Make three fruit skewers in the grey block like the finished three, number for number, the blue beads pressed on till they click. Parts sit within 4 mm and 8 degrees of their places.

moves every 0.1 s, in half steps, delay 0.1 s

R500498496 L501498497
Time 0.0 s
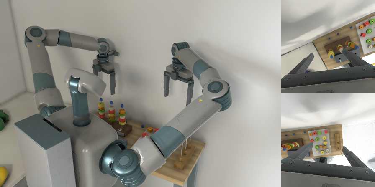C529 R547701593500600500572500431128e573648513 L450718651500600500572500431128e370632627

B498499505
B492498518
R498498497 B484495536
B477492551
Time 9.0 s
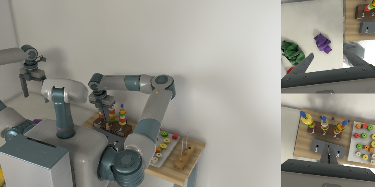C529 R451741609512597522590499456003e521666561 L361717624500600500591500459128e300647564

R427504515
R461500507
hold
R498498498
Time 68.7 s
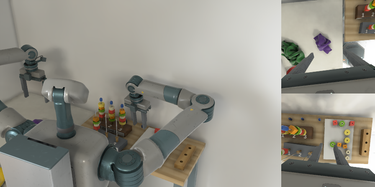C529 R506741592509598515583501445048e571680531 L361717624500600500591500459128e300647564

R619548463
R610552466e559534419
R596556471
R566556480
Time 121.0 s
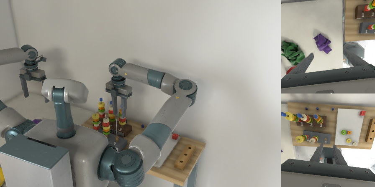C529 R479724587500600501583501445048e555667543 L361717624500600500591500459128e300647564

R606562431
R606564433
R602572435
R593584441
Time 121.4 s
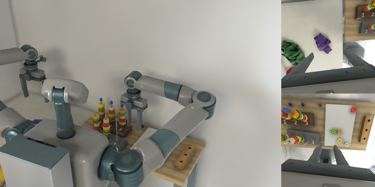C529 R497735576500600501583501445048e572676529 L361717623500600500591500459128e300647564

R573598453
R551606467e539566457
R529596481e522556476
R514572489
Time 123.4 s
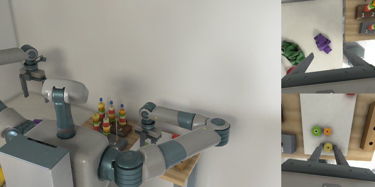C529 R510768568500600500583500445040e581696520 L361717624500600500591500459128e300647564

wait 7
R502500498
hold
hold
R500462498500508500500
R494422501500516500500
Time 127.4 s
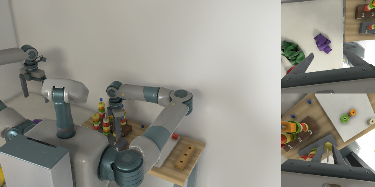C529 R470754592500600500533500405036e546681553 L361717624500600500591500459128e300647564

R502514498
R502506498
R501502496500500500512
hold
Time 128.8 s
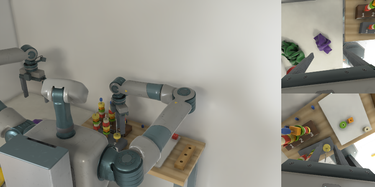C529 R480745593502600502544501410048e554676547 L360717623500600500591500459128e300647564

R634512521505468493500
R634516521505468493489
R634514521505468493500
R634514521507468493500e557514443
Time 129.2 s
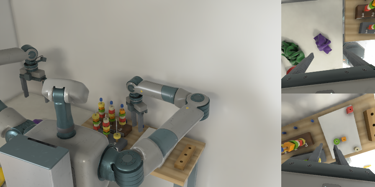C529 R503747597505600506560502420037e566679537 L361717624500600500591500459128e300647564

R634514521507468493500
R634514521507468493500
R634516521505468493500
R632516521505468493500
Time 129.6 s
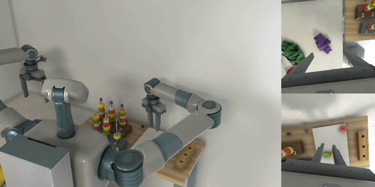C529 R526749601507599510574502433037e575682526 L361717623500600500591500459128e300647564

R625522518505470493500
R611530517507472493500
R577540509
R541542505503490495500
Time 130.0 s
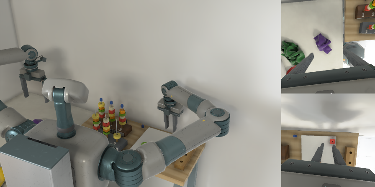C529 R547754605508599514585501447037e581686519 L361717623500600500591500459128e300647564

R514530502
hold
R500502498
hold
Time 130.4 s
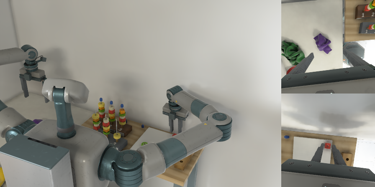C529 R550759606509598515586500450037e581688519 L361717624500600500591500459128e300647564

hold
hold
hold
R502518498500502502500
R502536498
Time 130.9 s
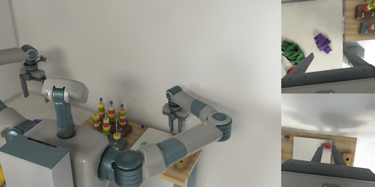C529 R550759606509598515586500450037e581688519 L361717624500600500591500459128e300647564

R502544498
R500538498
R500524498
R500514498
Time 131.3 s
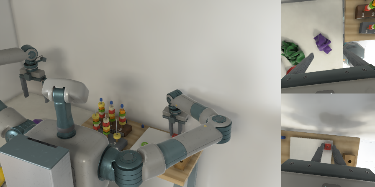C529 R550766606509598515586500449037e581692519 L361717624500600500591500459128e300647564

R500506498
R500504498
Re497492505
R502500498500500500487
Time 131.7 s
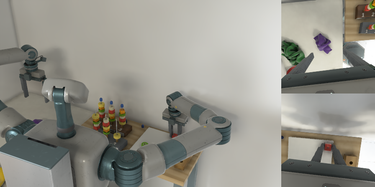C529 R550768606509598515586500449037e581693519 L361717623500600500591500459128e300647564

hold
hold
hold
hold
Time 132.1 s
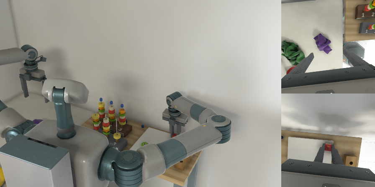C529 R550768606509599515586500449026e581691519 L361717624500600500591500459128e300647564

hold
R491464495
R476432492500502500500
R445412489
R418420482
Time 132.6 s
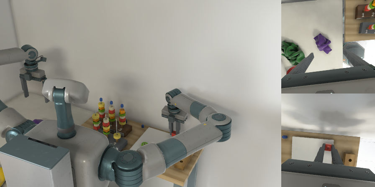C529 R546759605509598515585500448026e581687520 L361717624500600500591500459128e300647564

R397428480500502500500
R391434479
R388436477
R389436479500502500500
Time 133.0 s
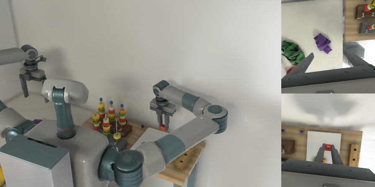C529 R528747602509598515585500447026e576680525 L361717624500600500591500459128e300647564

R388436477
R388436477
R388436477
R388436477500502500500e439448547
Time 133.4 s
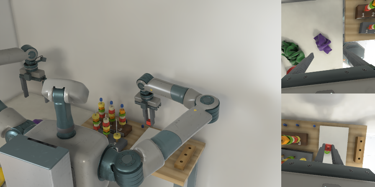C529 R509736599510598515585500447026e567673534 L361717624500600500591500459128e300647564

R388436477e433448548
R388436477e429446547
R390436477498502502500e428450543
R391440479
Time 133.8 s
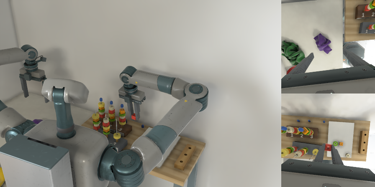C529 R489726595510598515584500446026e556663541 L361717624500600500591500459128e300647564

R393452478
R401470479500502500500
R430498484
R462520491
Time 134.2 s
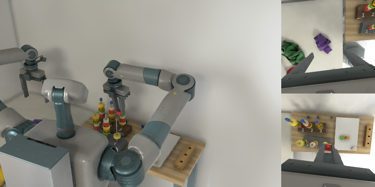C529 R472720592510598515583500444026e543657548 L360717624500600500591500459128e300647564

R487524496
hold
hold
R499498496
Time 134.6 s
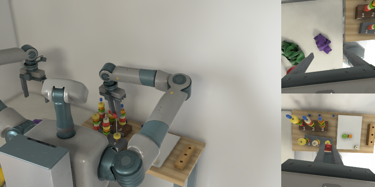C529 R471723592510598515583500444026e542659549 L361717624500600500591500459128e300647564

hold
hold
hold
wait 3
R502510498
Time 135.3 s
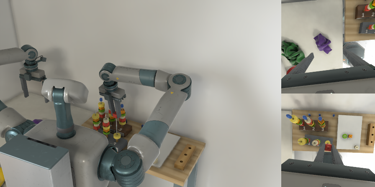C529 R470723592510598515583500444026e542659549 L361717624500600500591500459128e300647564

R502526498
R501550496
R502566498
R499582496
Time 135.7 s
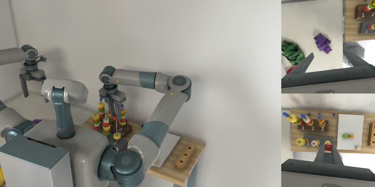C529 R470732592510598515583500444026e543663551 L361717624500600500591500459128e300647564

R502590498e503552516
R499588496e502550514
R502578498
R499560496
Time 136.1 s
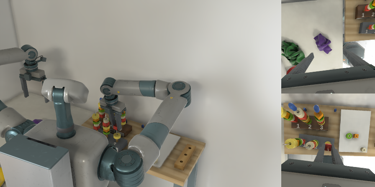C529 R470745592510598515583500444026e543671553 L361717624500600500591500459128e300647564

R502540498
R500524498
R502512498
hold
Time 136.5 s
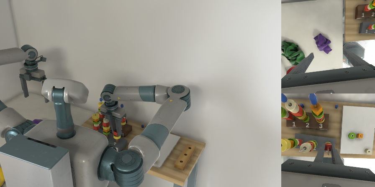C529 R470751592510598515583500444026e543675554 L361717624500600500591500459128e300647564

R502502498500500500512
hold
hold
hold
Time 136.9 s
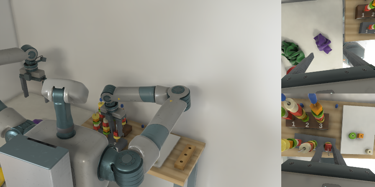C529 R470752592510598514583500444038e543675554 L361717624500600500591500459128e300647564

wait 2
R499458496500500502500
R499418496498500502500
R500380498496500503500
R503368495494500503500
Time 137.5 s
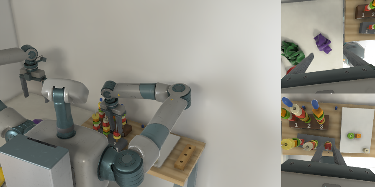C529 R470741592509599514583500444038e543670552 L361717624500600500591500459128e300647564

R510364490494500503500
R523374482494500503500e516432465
R550414463495500505500
R577464444495500505500
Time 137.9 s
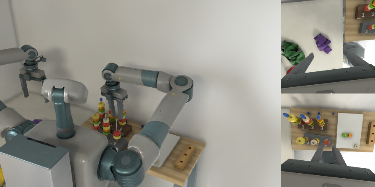C529 R473720589507599511583500444038e546658546 L360717624500600500591500459128e300647564

R595520430494500503500
R599554428494500503500
R593572431492500503500
R591578431492500503500e589560431
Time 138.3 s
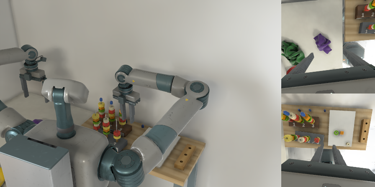C529 R490726578504600508583501445038e563665535 L361717623500600500591500459128e300647564

R591580431492500503500e584560426
R591580431494500503500e583562418
R591578431494500503500e578564413
R592580433494500503500e573566408
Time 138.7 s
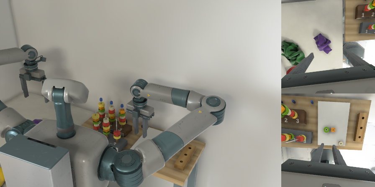C529 R505740567502600504583501445038e578675521 L361717623500600500591500459128e300647564

R586582436492500503500e563562410
R575582444494500503500
R550574461
R527560479498500500500
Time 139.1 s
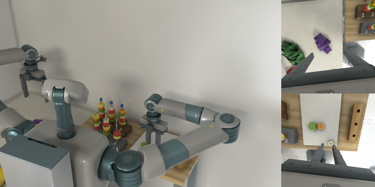C529 R519756557500600501583501445038e587685507 L361717623500600500591500459128e300647564

R509536492
R502516498
hold
hold
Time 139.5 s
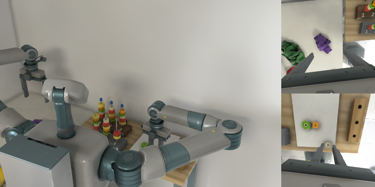C529 R520759556500600500583500445038e588689506 L361717624500600500591500459128e300647564

hold
R502518498
R502536498
R502544498
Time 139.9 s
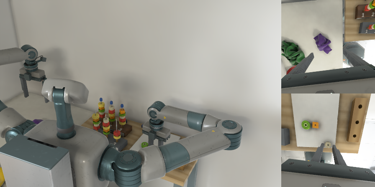C529 R520763556500600500583500445038e588690506 L361717623500600500591500459128e300647564

R500538498
R500526498
R500516498
hold
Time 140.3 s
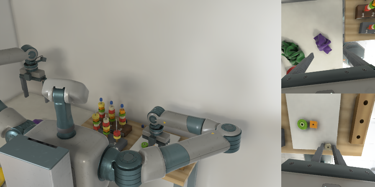C529 R520767556500600500583500445038e588694506 L361717624500600500591500459128e300647564

hold
hold
R500500498500500500487
hold
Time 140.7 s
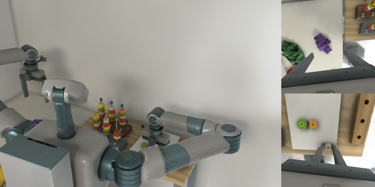C529 R520768556500600500583500445027e588694506 L361717623500600500591500459128e300647564

hold
hold
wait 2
R492462503
R482428511e488456522
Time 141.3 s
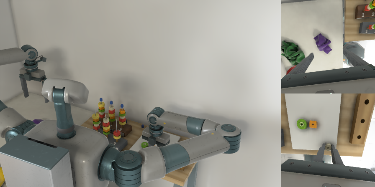C529 R519767557500600500583500445026e588693507 L361717623500600500591500459128e300647564

R457404530e471436552
R433404544
R417410557
R412414562
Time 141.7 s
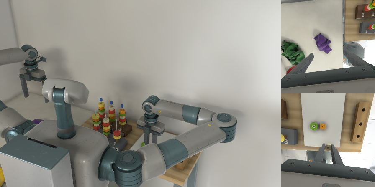C529 R508749565500600500583500445026e581683518 L361717624500600500591500459128e300647564

R409416561
R409416561e422442585
R409414561e418438577
R411416560
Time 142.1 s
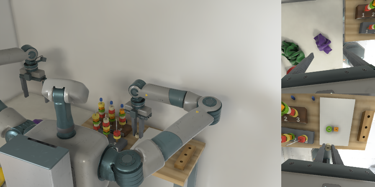C529 R494736575500600500583500445026e568672533 L361717624500600500591500459128e300647564

R411416560
R409418561
R411430560
R417448557
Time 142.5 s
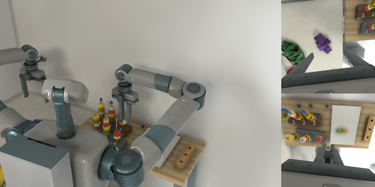C529 R478722586500600500583499445026e552664544 L361717624500600500591500459128e300647564

R440484541
R465514522
R489524506
hold
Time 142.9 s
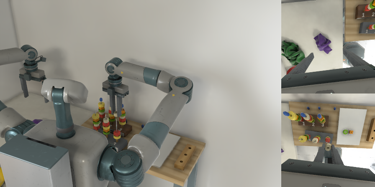C529 R470722591501600500583499445026e544663550 L361717624500600500591500459128e300647564

hold
hold
hold
R500514498
